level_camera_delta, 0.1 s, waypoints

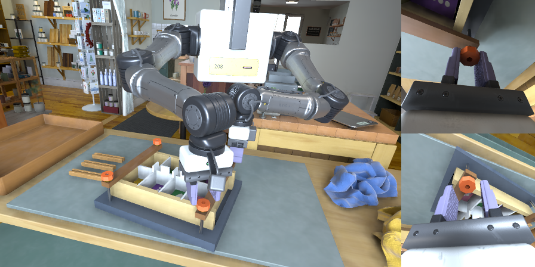R 23 304 403, 0 100 0, -95 0 -32, 39. L 122 325 617, 0 100 0, 17 0 99, 26. Base. Camera 454, 2 39 92, 100 -6 0

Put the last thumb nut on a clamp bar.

R500500500 L500506500500501500492 B500500500
